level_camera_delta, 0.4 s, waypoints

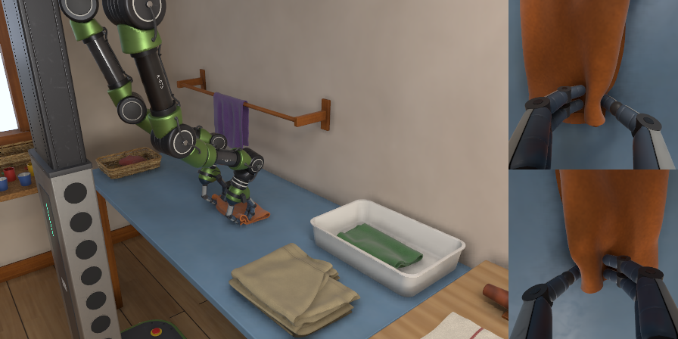R -65 792 1469, 10 97 22, 82 -21 53, 25, tips 0 -21 143, 12 22 146, -12 21 145. L -164 792 1625, 26 97 0, -82 22 -52, 20, tips 0 17 143, 12 -19 145, -12 -21 145. Base. Camera 811, -1 38 93, 100 3 0

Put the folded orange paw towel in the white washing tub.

R505503503503500495495t500506499i500494499m500495500 L504503503503500495508t500506502i500499501m500500502
